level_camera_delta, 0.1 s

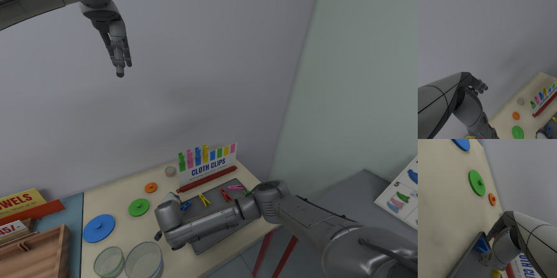R -130 705 484, 40 84 35, -66 0 76, 16, tips 15 28 134, 16 74 135, 7 47 80, -11 44 71. L -221 98 490, 0 100 0, 33 0 -95, 104, tips 9 10 133, 25 -112 135, 7 -113 135, -11 -113 131. Base. Camera 737, 0 56 83, 100 0 0

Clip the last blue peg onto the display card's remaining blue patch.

R500508500500500500500t500499500i500500500m500500500r500500499 B500500500
